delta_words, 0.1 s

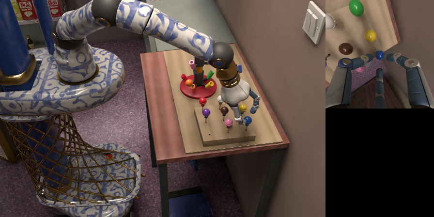R 233 791 804, 38 93 1, 63 -25 -73, 38, tips 0 -27 146, 23 14 147, -23 13 146. Base. Camera 916, -3 69 73, 100 4 0

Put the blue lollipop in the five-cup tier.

R right 3 down 4 near 1 tipaway 0 open 1t500500500i500500500m500500500 B500500500
